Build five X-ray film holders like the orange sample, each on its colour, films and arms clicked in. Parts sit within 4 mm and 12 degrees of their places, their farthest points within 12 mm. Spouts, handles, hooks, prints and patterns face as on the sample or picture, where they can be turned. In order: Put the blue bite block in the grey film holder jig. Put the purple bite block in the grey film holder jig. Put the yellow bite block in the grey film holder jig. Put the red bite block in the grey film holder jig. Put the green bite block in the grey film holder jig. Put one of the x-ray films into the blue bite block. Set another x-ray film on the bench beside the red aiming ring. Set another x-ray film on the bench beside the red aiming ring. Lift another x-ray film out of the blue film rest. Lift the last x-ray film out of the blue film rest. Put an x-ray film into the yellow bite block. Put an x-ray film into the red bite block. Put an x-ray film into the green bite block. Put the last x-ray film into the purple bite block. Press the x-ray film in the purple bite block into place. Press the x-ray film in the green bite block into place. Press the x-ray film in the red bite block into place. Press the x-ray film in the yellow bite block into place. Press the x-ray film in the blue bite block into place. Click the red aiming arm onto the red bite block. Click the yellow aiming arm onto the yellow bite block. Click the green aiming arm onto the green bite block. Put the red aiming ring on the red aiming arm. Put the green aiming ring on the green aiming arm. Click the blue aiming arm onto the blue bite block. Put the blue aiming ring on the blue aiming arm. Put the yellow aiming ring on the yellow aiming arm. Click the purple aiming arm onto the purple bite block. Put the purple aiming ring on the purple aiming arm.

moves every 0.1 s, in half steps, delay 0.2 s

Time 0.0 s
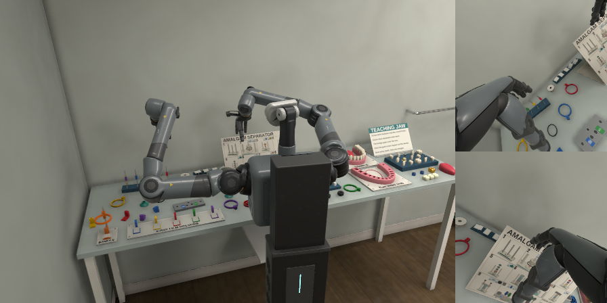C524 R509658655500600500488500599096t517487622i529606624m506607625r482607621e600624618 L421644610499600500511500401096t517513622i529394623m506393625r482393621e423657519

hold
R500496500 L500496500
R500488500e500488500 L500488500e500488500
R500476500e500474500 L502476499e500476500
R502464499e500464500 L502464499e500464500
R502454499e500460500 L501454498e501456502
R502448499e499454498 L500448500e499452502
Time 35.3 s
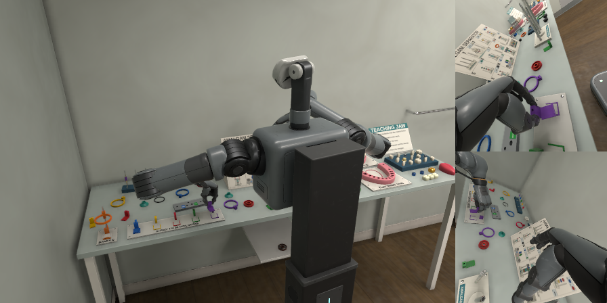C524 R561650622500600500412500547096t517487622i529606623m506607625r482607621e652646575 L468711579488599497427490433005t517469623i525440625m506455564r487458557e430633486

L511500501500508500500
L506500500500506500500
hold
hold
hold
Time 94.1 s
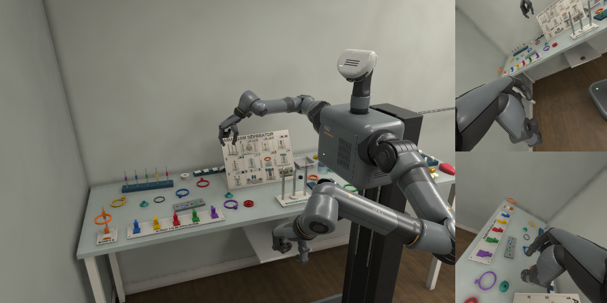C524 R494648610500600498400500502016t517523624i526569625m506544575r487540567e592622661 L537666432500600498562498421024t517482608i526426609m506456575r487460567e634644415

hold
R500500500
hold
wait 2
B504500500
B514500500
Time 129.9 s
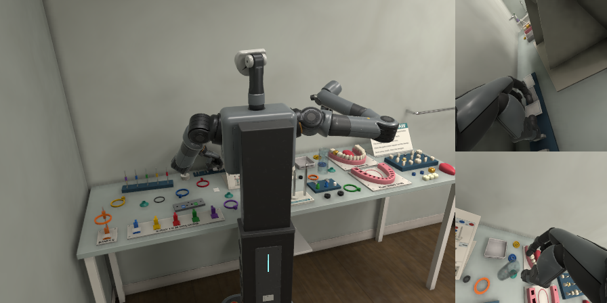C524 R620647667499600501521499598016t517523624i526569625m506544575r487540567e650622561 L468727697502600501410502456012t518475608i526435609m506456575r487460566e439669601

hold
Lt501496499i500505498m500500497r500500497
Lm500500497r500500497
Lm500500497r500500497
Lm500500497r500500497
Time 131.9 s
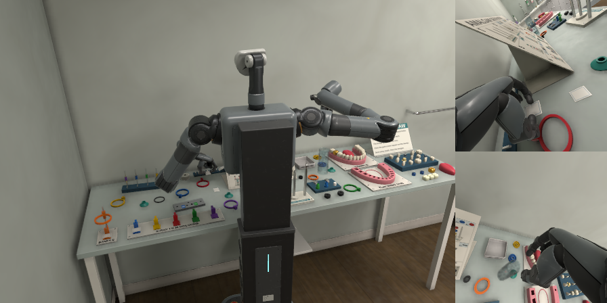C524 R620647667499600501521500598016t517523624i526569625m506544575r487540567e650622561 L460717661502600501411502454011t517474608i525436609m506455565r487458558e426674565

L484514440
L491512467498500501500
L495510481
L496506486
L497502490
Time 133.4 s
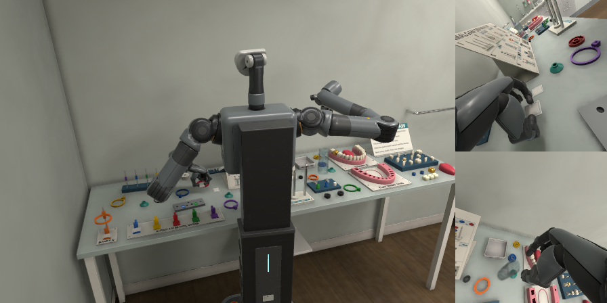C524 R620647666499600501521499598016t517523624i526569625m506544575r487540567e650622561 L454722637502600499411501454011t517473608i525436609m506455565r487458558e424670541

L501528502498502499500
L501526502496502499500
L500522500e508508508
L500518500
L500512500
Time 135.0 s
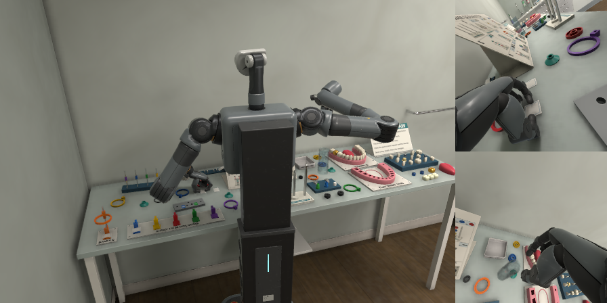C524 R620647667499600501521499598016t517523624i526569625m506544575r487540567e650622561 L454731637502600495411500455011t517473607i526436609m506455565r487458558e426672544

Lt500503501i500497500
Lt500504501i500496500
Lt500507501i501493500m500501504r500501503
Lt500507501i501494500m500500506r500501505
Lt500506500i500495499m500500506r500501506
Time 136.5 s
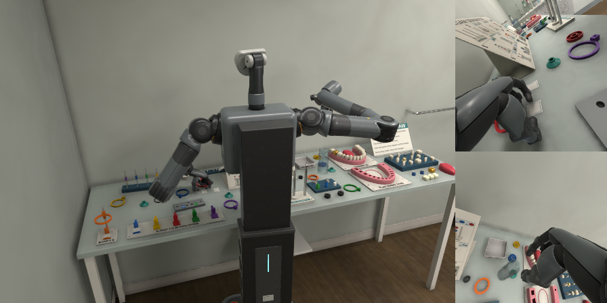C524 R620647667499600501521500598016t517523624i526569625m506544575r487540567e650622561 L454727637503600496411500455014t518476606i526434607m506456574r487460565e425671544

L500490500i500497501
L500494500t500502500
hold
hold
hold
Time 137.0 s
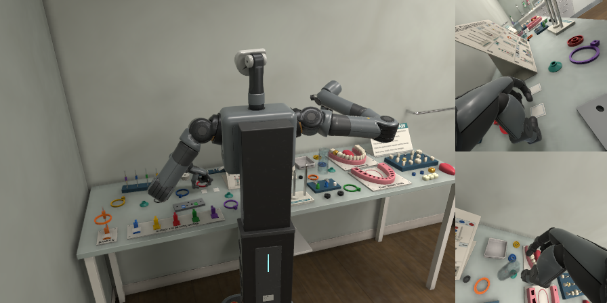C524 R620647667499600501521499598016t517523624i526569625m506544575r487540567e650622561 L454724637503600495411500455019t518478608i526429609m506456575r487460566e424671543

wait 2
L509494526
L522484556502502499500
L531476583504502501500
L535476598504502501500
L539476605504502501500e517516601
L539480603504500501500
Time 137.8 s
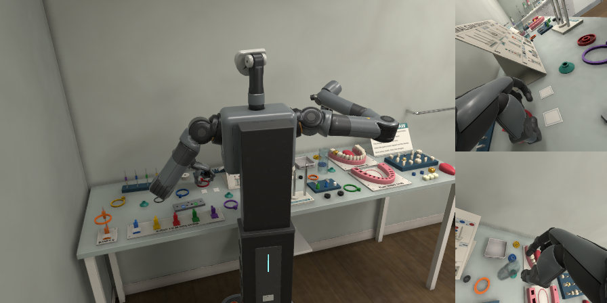C524 R620647666499600501521499598016t517523624i526569625m506544575r487540567e650622561 L458721648503600497410501456019t518478607i526429609m506456575r487460566e425673554

L537488598506500500500
L533496591
L533504584504502499500
L532508580506502500500
L529510577
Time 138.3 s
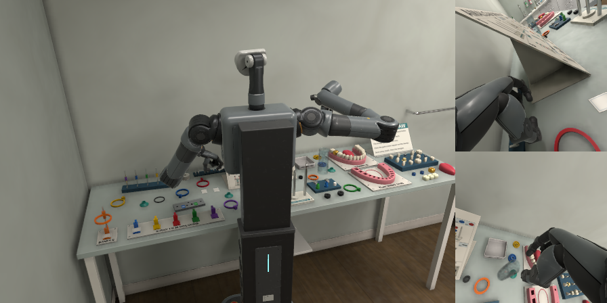C524 R620647667499600501521499598016t517523624i526569625m506544575r487540567e650622561 L468717675502600500410502456019t518478607i526429609m506456575r487460566e430674581

L526510572504500501500
L519508553504500499500
L511506534504500499500
L508504521
L506502513
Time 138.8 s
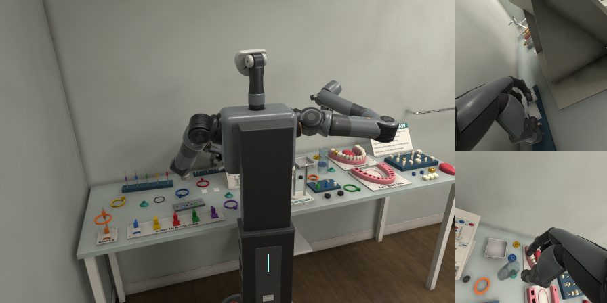C524 R620647667499600501521499598016t517523624i526569625m506544575r487540567e650622561 L476720695502600503409503458019t518478607i526429609m506456575r487460566e438671599

L503500510
hold
L502500501
hold
hold
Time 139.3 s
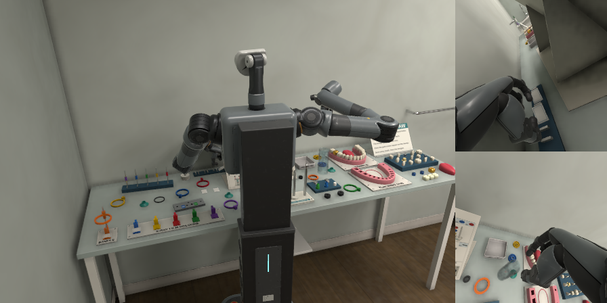C524 R620647667499600501521499598016t517523624i526569625m506544575r487540567e650622561 L477720699502600504410504458019t518478607i526429609m506456575r487460566e440670602

hold
hold
L498508501
L496516501
L494520502
L496520501
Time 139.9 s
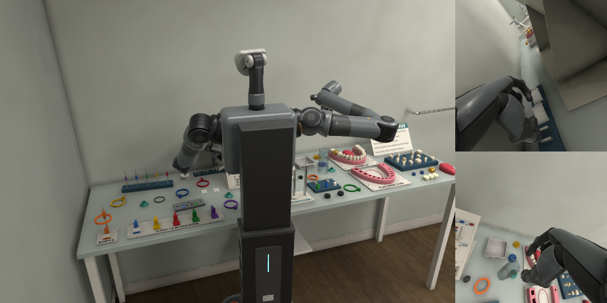C524 R620647667499600501521499598016t517523624i526569625m506544575r487540567e650622561 L477721699502600504410504457019t518478607i526429609m506456575r487460566e441670602

L498516501
L498510501
L498506501
L500506500
L500506500
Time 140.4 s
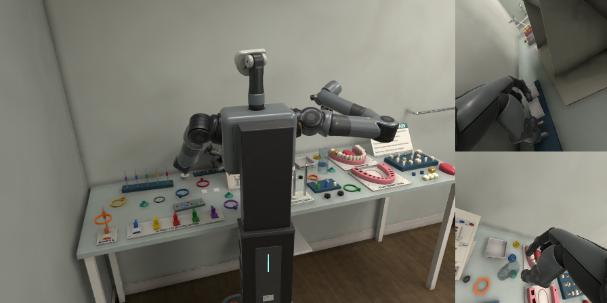C524 R620647667499600501521499598016t517523624i526569625m506544575r487540567e650622561 L476726699502600504410504457019t518478607i526429609m506456575r487460566e442670603

L500506500
L500504500
hold
L500504500
hold
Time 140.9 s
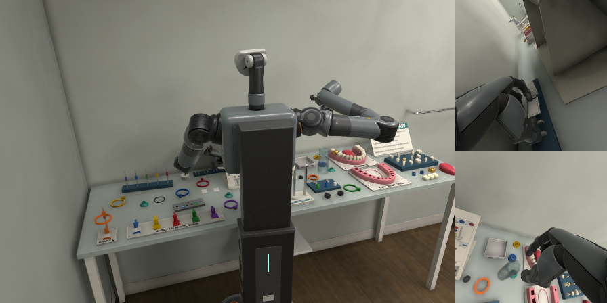C524 R620647667499600501521499598016t517523624i526569625m506544575r487540567e650622561 L476727699502600504410504458019t518478607i526429609m506456575r487460566e442670603

Lt500500501
hold
hold
hold
hold
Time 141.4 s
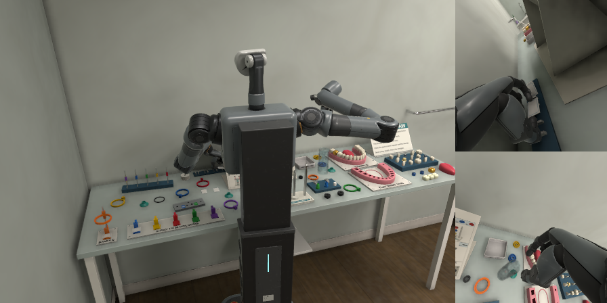C524 R620647666499600501521499598016t517523624i526569625m506544575r487540567e650622561 L476727699502600504410504458019t517478607i526429609m506456575r487460566e442670603

L500502500t499501501
L500500500
L498500501
L498498501502502499500
hold
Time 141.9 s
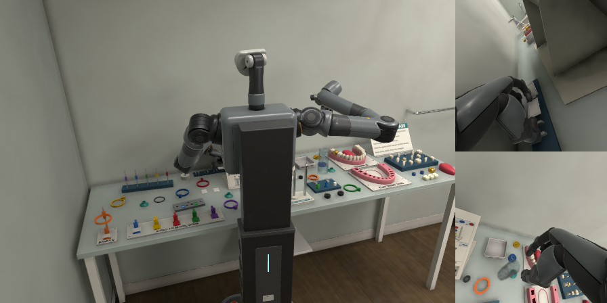C524 R620647666499600501521499598016t517523624i526569625m506544575r487540567e650622561 L476727699502600504410504458019t517479608i526429609m506456575r487460566e442670603

L500500500500500500500
Lt501499500
hold
Lt501499499
hold
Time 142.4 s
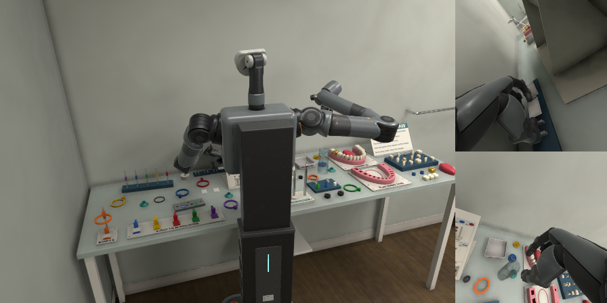C524 R620647667499600501521499598016t517523624i526569625m506544575r487540567e650622561 L476727699502600505409504458020t517479608i526429609m506456575r487460566e442670603

hold
hold
hold
Lt500497500i500503500
Li500504499
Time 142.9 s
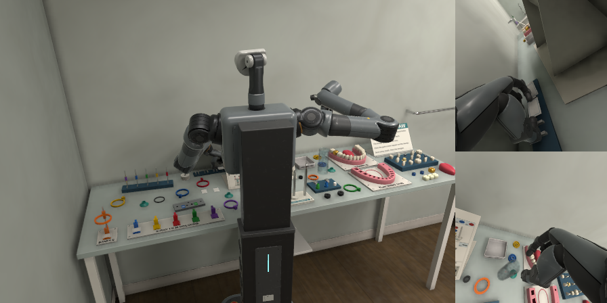C524 R620647667499600501521499598016t517523624i526569625m506544575r487540567e650622561 L476727699502600505409504458019t518478607i526429609m506456575r487460566e442670603

Lt500500501i500501500
Lt500499500i500502499
Lt500492498i499508497m500500498r500500498
Lt500499500i500501501m500500501r500500501
L500500500501498498500i500498501m500500501r500500501
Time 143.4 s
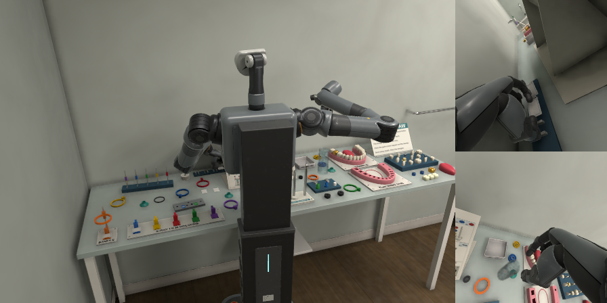C524 R620647667499600501521500598016t517523624i526569625m506544575r487540567e650622561 L476727699502600505409504458016t518476608i526432609m506456575r487460566e442670603

L500500500504496491500m500500501r500500501
L501502502504496484500i500498500
L502502501503498487500
L504502501502500491500
L506502500
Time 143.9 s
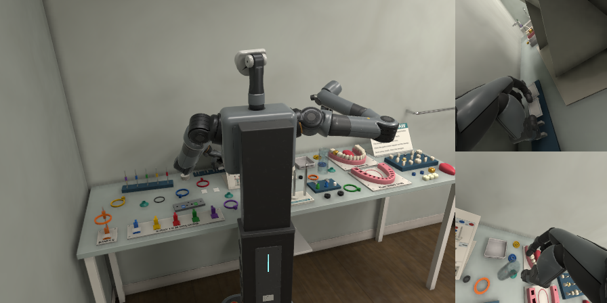C524 R620647667499600501521499598016t517523624i526569625m506544575r487540567e650622561 L476727700508599507411510456014t518475608i526432609m506456575r487460567e442671602

L509502502
L509502504
L509502504
L509502502t499500500
L508500500
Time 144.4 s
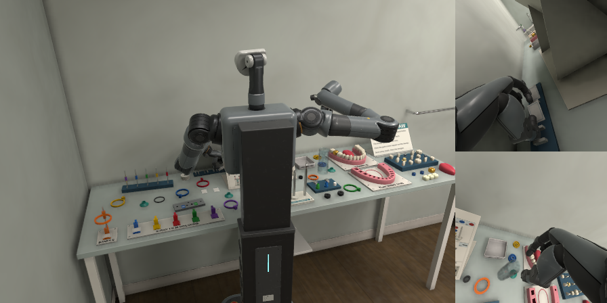C524 R620647667499600501521499598016t517523624i526569625m506544575r487540567e650622561 L478727700512599507411514456014t518475608i526432609m506456575r487460567e443671602

L504500501
hold
hold
hold
Lt501500500
hold
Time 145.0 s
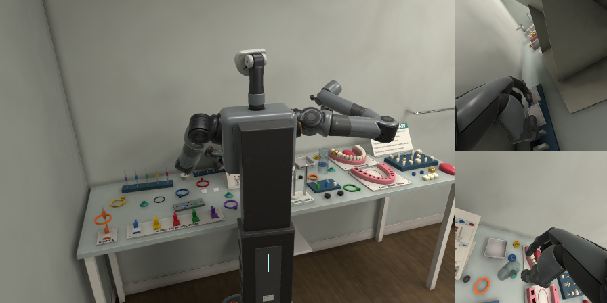C524 R620647667499600501521499598016t517523624i526569625m506544575r487540567e650622561 L480727701512599508411514456014t517475608i526432609m506456575r487460567e443671602

hold
L499496498
L498490499
L491490498499498502500
L488492495498498507500
L486496494498500507500
L486500495498500507500
L491502496499500504500
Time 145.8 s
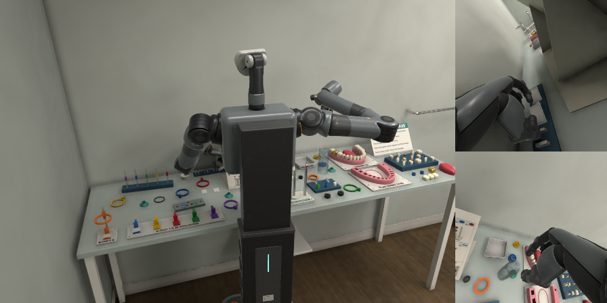C524 R620647667499600501521500598016t517523624i526569625m506544575r487540567e650622561 L478725700510599507411512456014t518475608i526432609m506456575r487460567e442671602

L496502499
L498504499
L498504501
L500506500
L500506500
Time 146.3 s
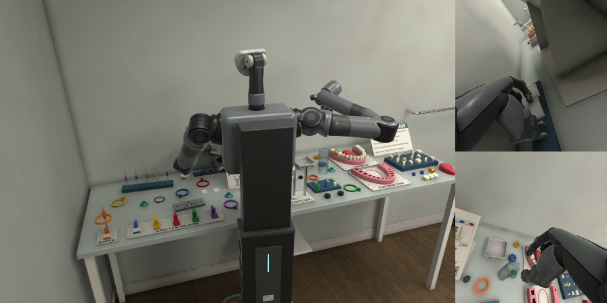C524 R620647667499600501521500598016t517523624i526569625m506544575r487540567e650622561 L476725699506600506411508456014t518475608i526432609m506456575r487460567e441671601

hold
L500504500
hold
hold
Lt499500500
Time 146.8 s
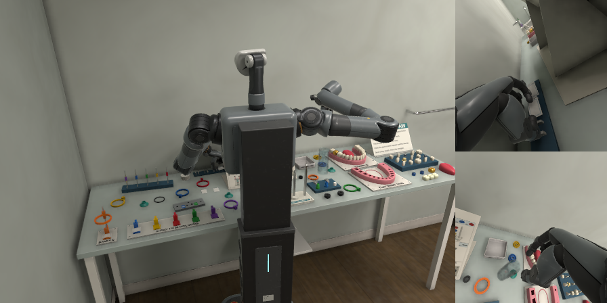C524 R620647667499600501521499598016t517523624i526569625m506544575r487540567e650622561 L476727699506600506411508456014t518475607i526432609m506456575r487460567e441671601

hold
hold
L500502500499500502500
L501502502499500504500
Lt500500501
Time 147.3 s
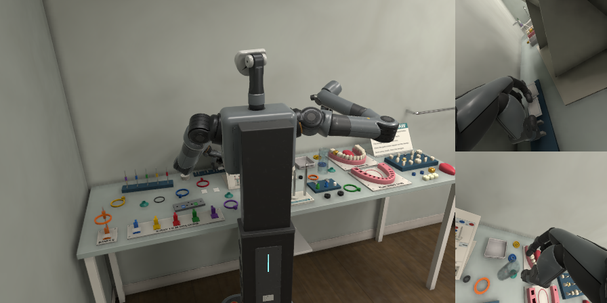C524 R620647667499600501521499598016t517523624i526569625m506544575r487540567e650622561 L476727699506600506411508456014t517475607i526432609m506456575r487460567e442671601

L502500501
L504500499501500498500
hold
L500502500499500498500
hold
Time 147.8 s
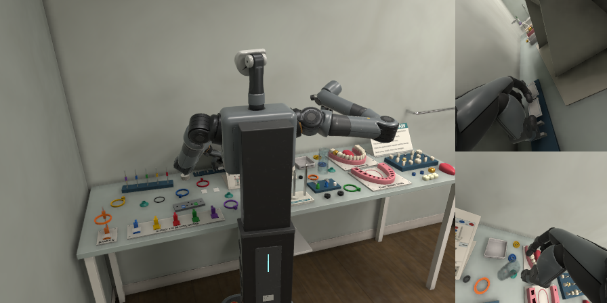C524 R620647667499600501521499598016t517523624i526569625m506544575r487540567e650622561 L476727699505600506411507456014t517475608i526432609m506456575r487460567e442671602

hold
Lt501500500
hold
hold
hold
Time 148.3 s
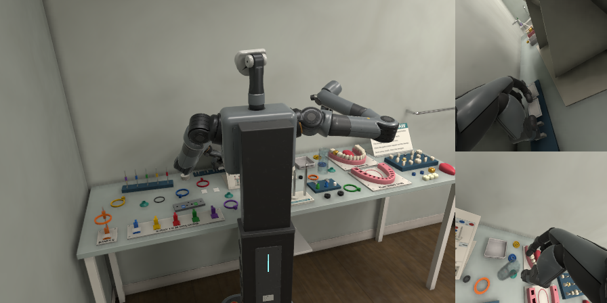C524 R620647667499600501521499598016t517523624i526569625m506544575r487540567e650622561 L476727699506600506411507456014t517475608i526432609m506456575r487460567e442671602

L500500500t500501500
L498500501501500502500
L496500499
L496500499499500504500
L498500501499500504500
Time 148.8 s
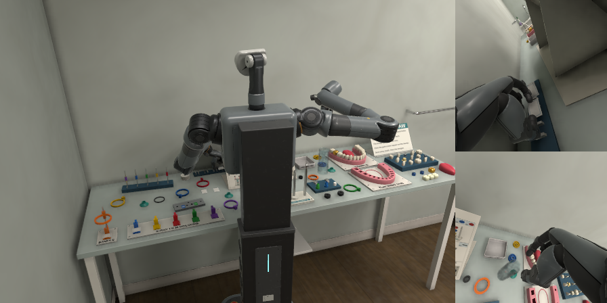C524 R620647667499600501521500598016t517523624i526569625m506544575r487540567e650622561 L476727699505600506411507456014t518475607i526432609m506456575r487460567e442671602

L502500499499500504500
hold
L504500501500500500500
hold
L504502501499500498500i500500501
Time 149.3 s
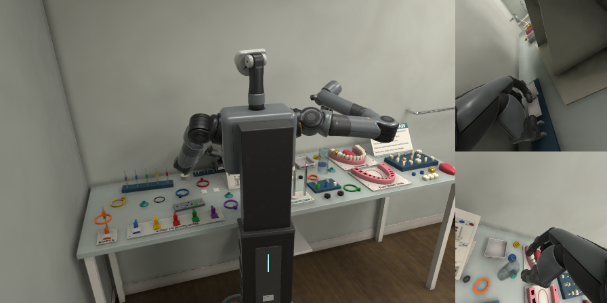C524 R620647667499600501521499598016t517523624i526569625m506544575r487540567e650622561 L476727699502600505411504456014t517475607i526432608m506456575r487460567e442670602

L502502501
hold
Lt500499500
hold
Li500499501
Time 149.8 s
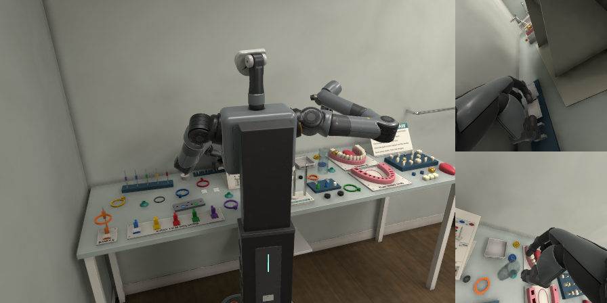C524 R620647666499600501521499598016t517523624i526569625m506544575r487540567e650622561 L477727700503600505411505456014t518475608i526433609m506456575r487460567e442670603

hold
Li500498501
hold
Lt499500500
L500502500503500495500
L498502501504500491500
L501502502502500491500
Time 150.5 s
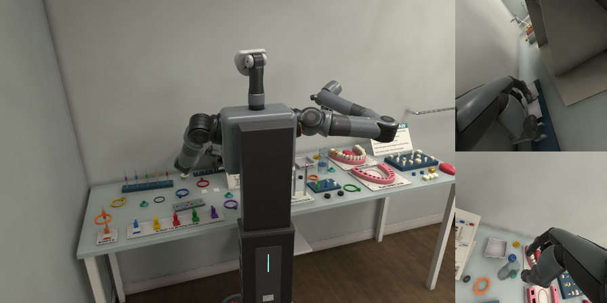C524 R620647666499600501521499598016t517523624i526569625m506544575r487540567e650622561 L477727700503600505411505456014t517475607i526433609m506456575r487460567e442670603

L504502501501500496500i500499500
L507502502t500501501
L507502502
L507502502501500498500
hold
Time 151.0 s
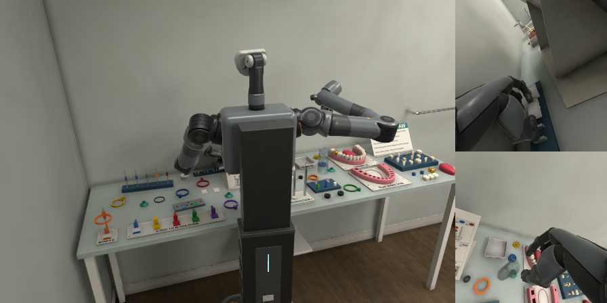C524 R620647666499600501521499598016t517523624i526569625m506544575r487540567e650622561 L477727700508599507411510456014t517475607i526432609m506456575r487460567e442671602

Lt501500500
L502504499
hold
hold
hold
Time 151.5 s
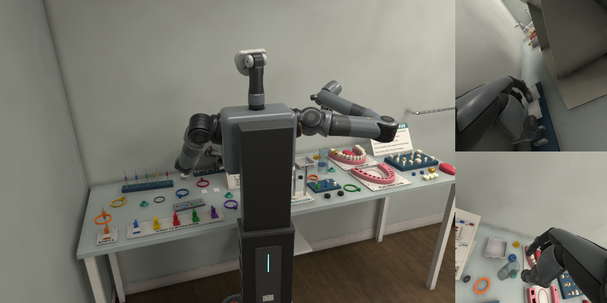C524 R620647666499600501521499598016t517523624i526569625m506544575r487540567e650622561 L478727700509599507411511456015t517475607i526432609m506456575r487460567e443671602

L504502501t501498500i500502500
Lt501493498i500507497m500500498r500500498
L506502500t501488496i499511495m500500497r500500497
L507502502t501488496i499511495m500500497
L507500502t501493498i500506498m500500497r500500497
L507498502t499508503i501492504m500500503r500500503
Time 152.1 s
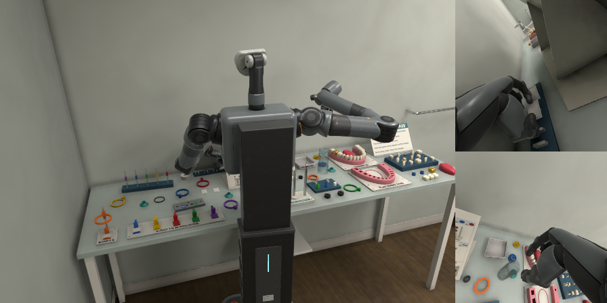C524 R620647667499600501521499598016t517523624i526569625m506544575r487540567e650622561 L479727700509599507411511456006t518470606i525438606m506456573r487460565e443671602

hold
L504498501499500502500
Lt499505502m500500501r500500501
L500502500500500500500t500503501
hold
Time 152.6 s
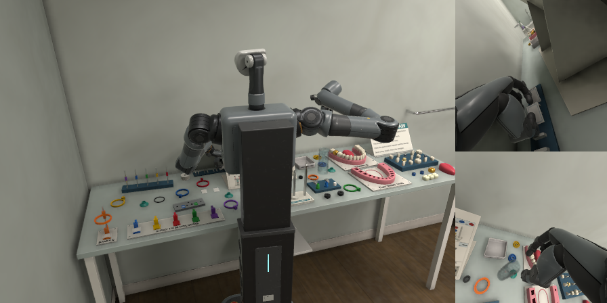C524 R620647667499600501521499598016t517523624i526569625m506544575r487540567e650622561 L481727701508599507411511456010t517472607i526434608m506456575r487460567e444671603

Lt500502501
L500500500t500503501i500499500
L500494500t500509501i501493501
L498488501t500512500i501490501
L493486498499502504500t500508499i501492500
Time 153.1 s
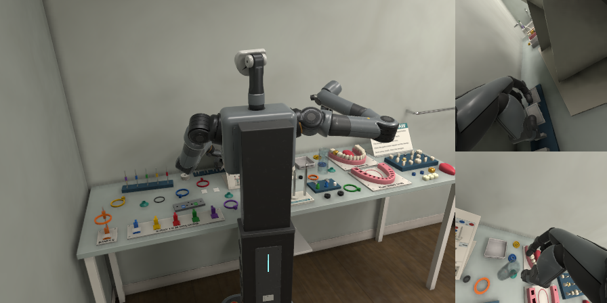C524 R620647667499600501521499598016t517523624i526569625m506544575r487540567e650622561 L481727701508599507411510456014t517475608i526433609m506456575r487460567e444671603

L486488495498506509500t500502499
L482490495498508509500
L482494495498506507500
L484498494
L486502495
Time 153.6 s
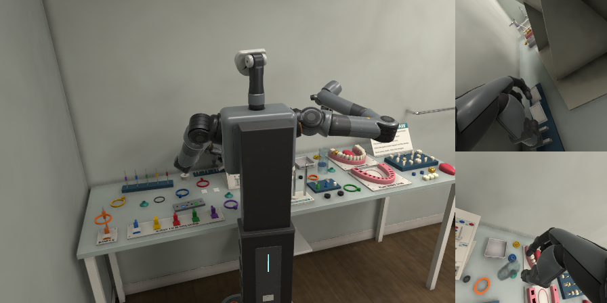C524 R620647667499600501521499598016t517523624i526569625m506544575r487540567e650622561 L477724700503600505409505459027t517484607i527424609m506456575r487460567e442670603

L491506498
L498508499
L502508499501500502500
L502508501
L502506501
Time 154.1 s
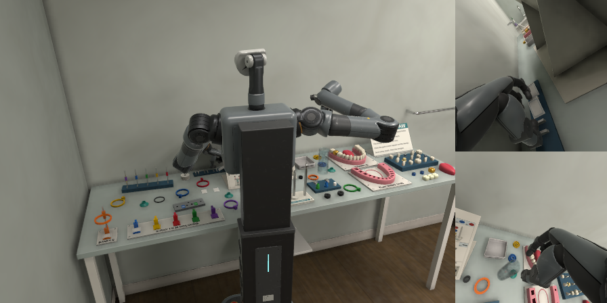C524 R620647667499600501521499598016t517523624i526569625m506544575r487540567e650622561 L475725699502600505409504460027t517483607i527424609m506456575r487460567e441669603

L502506501
L502504499
L504502501
L506502500499500498500
L509500502
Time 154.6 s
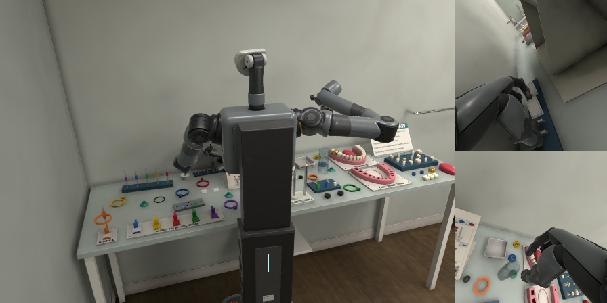C524 R620647667499600501521499598016t517523624i526569625m506544575r487540567e650622561 L476727699501600505409503460027t517483607i527424609m506456575r487460567e442669603

L509500504
L509500504
L507500502
hold
L502500499501500498500
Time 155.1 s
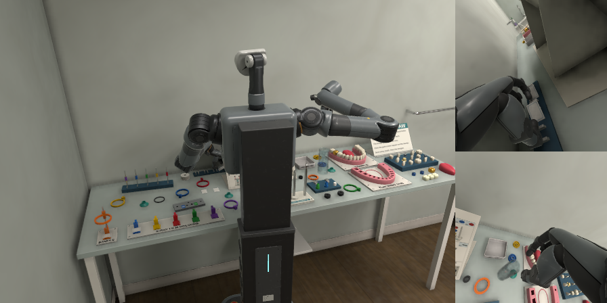C524 R620647667499600501521500598016t517523624i526569625m506544575r487540567e650622561 L478727700502600505409504460027t517483607i527424609m506456575r487460567e443669604

hold
hold
hold
L496500499499500502500t500499500i500501500
L493500498497498505500t500493499i499506498m500500498r500500499
L493500496499496504500t500498500i500502500m500500499r500500499
